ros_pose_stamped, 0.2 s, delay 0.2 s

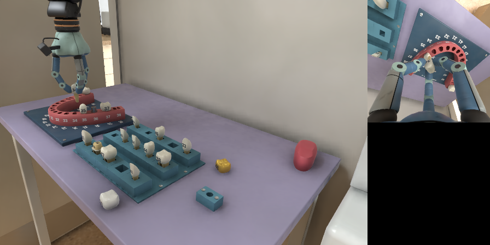R 403 185 127, 1 0 -100, 5 100 0, 17, tips 0 -15 147, 15 9 147, -14 9 146. Base. Camera 94 -510 335, 68 62 -40, 68 -73 4
pose: {position: {x: 0.4034, y: 0.1850, z: 0.1271}, orientation: {x: 0.027, y: 1.000, z: -0.001, w: 0.003}}
gripper: {position: 0.0172}
thumb: {thumb_x: 0.0000, thumb_y: -0.0155, thumb_z: 0.1470}
index: {index_x: 0.0152, index_y: 0.0087, index_z: 0.1468}
middle: {middle_x: -0.0144, middle_y: 0.0086, middle_z: 0.1462}
base: {forward: 0.0000, left: 0.0000, turn_left: 0.000}

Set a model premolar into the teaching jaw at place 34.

pose: {position: {x: 0.3975, y: 0.1987, z: 0.1271}, orientation: {x: -0.038, y: 0.999, z: 0.000, w: 0.001}}
gripper: {position: 0.0027}
thumb: {thumb_x: 0.0000, thumb_y: -0.0092, thumb_z: 0.1442}
index: {index_x: 0.0062, index_y: 0.0028, index_z: 0.1418}
middle: {middle_x: -0.0072, middle_y: 0.0043, middle_z: 0.1426}
base: {forward: -0.0001, left: -0.0001, turn_left: 0.000}
